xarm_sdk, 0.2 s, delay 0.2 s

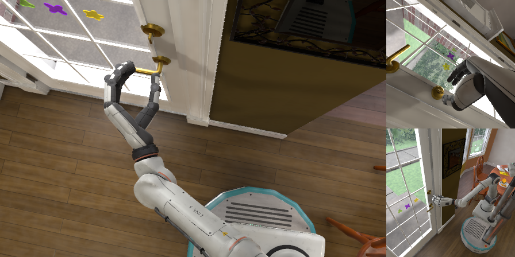R 547 488 1155, 98 -20 -5, 20 98 1, 44, tips 21 34 176, 29 99 178, 6 99 178, -18 99 172, -39 102 155. Camera 291 308 2076, 15 3 -99, 13 -99 -1
arm.set_servo_cartesian([547.2, 487.6, 1154.5, 162.9, 87.3, 151.6])
arm.set_gripper_position(277)
arm.move_thumb(20.9, 33.8, 176.3)
arm.move_index(29.4, 99.5, 177.8)
arm.move_middle(5.7, 99.4, 178.1)
arm.move_ring(-17.9, 98.8, 172.2)
arm.move_little(-39.1, 101.9, 155.0)

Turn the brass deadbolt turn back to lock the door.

arm.set_servo_cartesian([536.8, 488.5, 1154.0, 164.3, 87.2, 152.6])
arm.set_gripper_position(278)
arm.move_thumb(21.1, 33.3, 176.3)
arm.move_index(29.3, 99.7, 177.8)
arm.move_middle(5.7, 99.1, 178.1)
arm.move_ring(-18.0, 99.5, 172.1)
arm.move_little(-39.1, 102.5, 155.0)
